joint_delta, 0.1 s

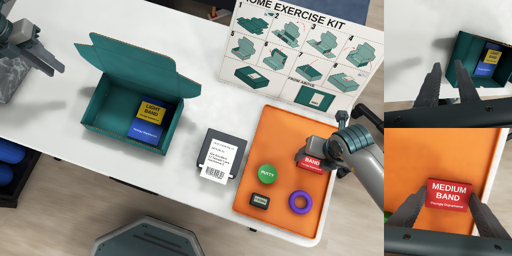R joints 78 54 -98 95 -99 73 -138, 601 -376 759, 0 0 -100, 0 -100 0, 79. L joints 75 68 -78 94 107 -79 48, 578 402 901, 0 -42 -91, 42 -82 38, 26. Torso joints 672. Base. Camera 317 -93 1767, 25 9 -96, 33 -94 0

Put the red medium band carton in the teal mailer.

R508504503507505509501486 B500500500
